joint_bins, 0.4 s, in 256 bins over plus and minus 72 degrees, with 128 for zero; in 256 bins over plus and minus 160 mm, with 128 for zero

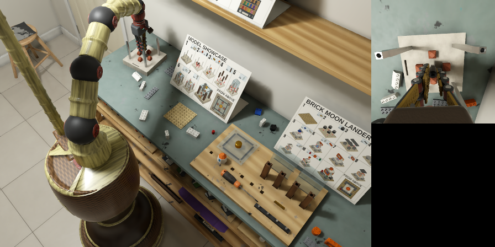R joints -41 45 17 59 0 59 -66, 603 496 98, 0 0 -100, 96 29 0, 16. Torso joints 216. Base. Camera -52 -788 1298, 35 47 -81, 79 -61 -1

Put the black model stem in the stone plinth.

128 128 128 129 128 128 128 15 128 128 128 128
